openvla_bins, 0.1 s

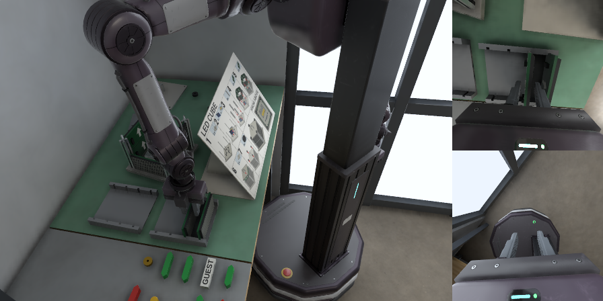R 568 67 1447, 9 69 72, 59 54 -59, 40. L -104 174 1015, 8 69 72, 97 10 -21, 28. Base. Camera 1724, -8 -69 -72

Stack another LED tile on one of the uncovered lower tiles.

128 128 128 128 128 128 93 128 128 129 128 128 128 64 128 128 128
